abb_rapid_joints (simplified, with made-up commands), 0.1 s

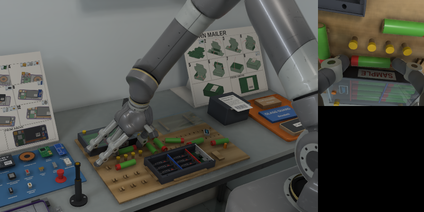R joints -2 41 15 108 -38 24 -61, 633 143 34, 24 4 -97, -12 99 0, 69, tips 0 -48 176, 30 125 157, 0 45 178, -30 125 157. Torso joints 756. Camera -261 594 720, 75 -47 -47, -49 -87 7
MoveAbsJ [-2.4,41.0,15.2,107.7,-38.5,24.3,-61.3], v10, fine, tool0;
g_MoveTo 69.4;
Set_thumb [0.0,-47.5,175.9];
Set_index [30.3,124.6,156.8];
Set_middle [0.0,45.1,177.7];
Set_ring [-30.3,124.8,156.9];
Set_torso [755.5];

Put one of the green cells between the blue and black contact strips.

g_MoveTo 65.1;
Set_thumb [0.0,-43.5,175.9];
Set_index [30.3,124.7,156.8];
Set_middle [0.0,41.1,177.7];
Set_ring [-30.3,124.9,157.1];
